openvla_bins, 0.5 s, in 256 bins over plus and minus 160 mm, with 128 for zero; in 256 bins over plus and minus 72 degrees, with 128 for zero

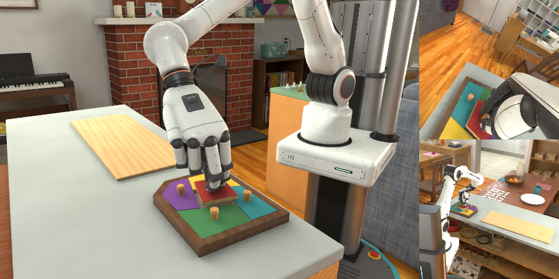R 5 80 676, 9 90 44, 38 37 -85, 5, tips 22 53 177, 34 79 178, 9 78 179, -14 61 80, -31 60 72. Camera 369, -1 -94 -34

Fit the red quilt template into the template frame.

127 135 131 128 129 128 0 128 128 128 128 128 128 128 128 128 128 128 128 128 128 128
